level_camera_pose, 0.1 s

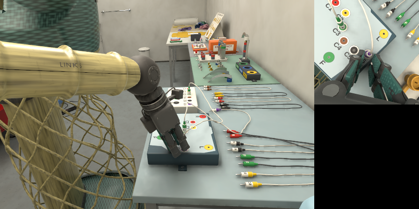R 29 356 477, 33 93 15, 42 0 -91, 21. Base. Camera 424, -3 43 90, 100 7 0
R507589369533593515542500409021 B500500500

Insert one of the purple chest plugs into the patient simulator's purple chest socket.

R507586369530594514542500409021
